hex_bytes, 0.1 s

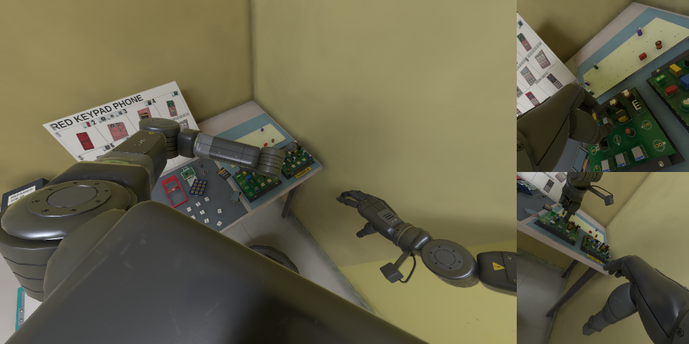R 278 518 167, -12 95 27, -37 -30 88, 96, tips 15 -12 123, 21 106 124, 4 106 125, -13 107 122, -28 104 102. L -20 575 365, 0 100 1, 60 1 -80, 2, tips 16 -34 124, 16 -56 126, 7 -45 63, -10 -43 56, -22 -41 51. Base. Head 26 57. Camera 1423, 0 85 53, 100 1 0

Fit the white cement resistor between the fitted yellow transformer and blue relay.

80080080080080080000080080080080080080080080080080080080080080080080080180D800801839FFF800800800800800800800800800800800800800800800800800800800800
